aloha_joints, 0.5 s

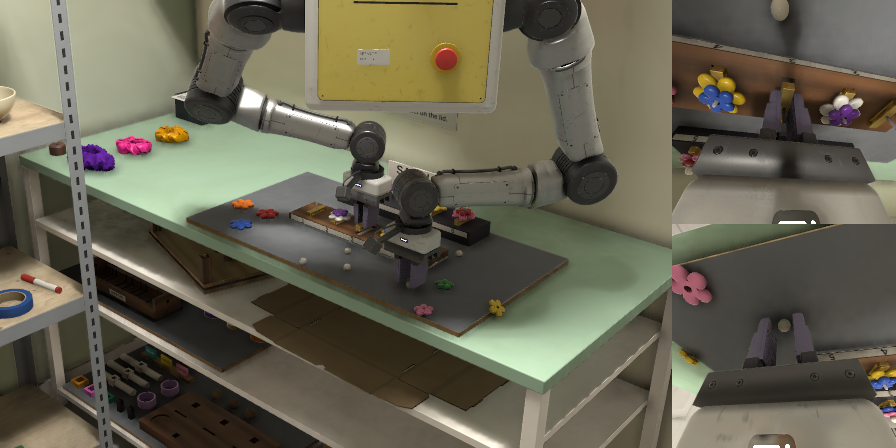R joints 19 25 -103 119 13 -91 143, 87 -45 34, 0 0 -100, 65 76 0, 23. L joints 49 23 -103 107 44 -77 54, 301 38 57, 0 0 -100, 65 76 0, 11. Torso joints 510. Base. Camera -1465 89 836, 91 1 -41, 1 -100 1
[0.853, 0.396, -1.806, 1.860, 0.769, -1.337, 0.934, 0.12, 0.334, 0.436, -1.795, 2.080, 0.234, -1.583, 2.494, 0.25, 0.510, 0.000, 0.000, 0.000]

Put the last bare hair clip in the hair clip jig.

[0.837, 0.390, -1.810, 1.830, 0.755, -1.316, 0.924, 0.00, 0.329, 0.435, -1.796, 2.051, 0.230, -1.558, 2.483, 0.25, 0.510, 0.000, 0.000, 0.000]
